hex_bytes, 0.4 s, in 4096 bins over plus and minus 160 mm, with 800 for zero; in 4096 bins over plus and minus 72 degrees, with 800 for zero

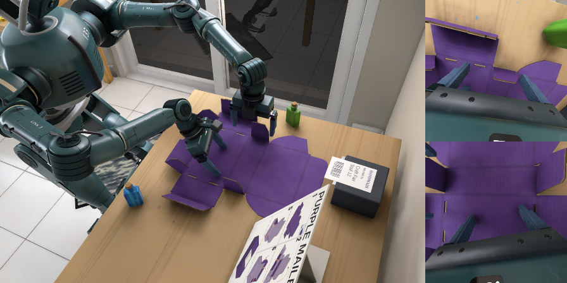R -54 834 676, 47 88 -10, -19 -1 -98, 95. L 54 808 771, 0 100 0, 90 0 -43, 110. Base. Camera 852, -7 74 66, 100 9 0

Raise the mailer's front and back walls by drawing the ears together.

8008008008008008002068027057D2800800800000800800800
